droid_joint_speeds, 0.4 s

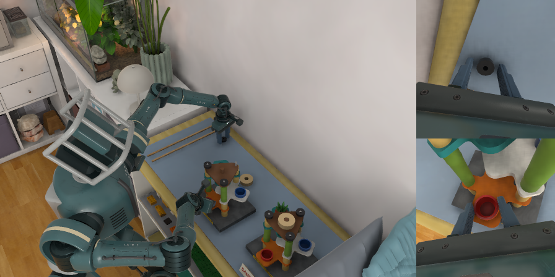R joints 92 -8 -113 98 -130 32 55, 334 245 94, 15 69 -71, 98 -22 0, 43. L joints 73 91 -98 66 -78 67 -56, 303 682 26, 0 0 -100, -48 -88 0, 45. Torso joints 322. Base. Camera 654 -850 1480, -20 71 -68, 97 24 -3

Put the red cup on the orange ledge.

[-0.01, 0.00, 0.00, 0.00, -0.01, 0.00, 0.00, 0.51, -0.01, 0.00, 0.00, 0.01, -0.02, -0.01, 0.02, 0.68, 0.000, 0.000, 0.000, 0.000]
